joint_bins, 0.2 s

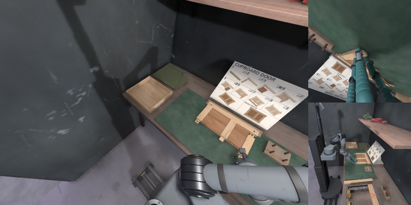R joints -68 122 48 142 118 58 -116, 459 -39 859, 69 0 -72, -72 0 -69, 31. Torso joints 764. Base. Camera -8 221 1590, 43 43 -80, 71 -71 0

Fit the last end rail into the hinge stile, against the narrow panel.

128 126 128 128 130 128 129 39 128 128 128 128
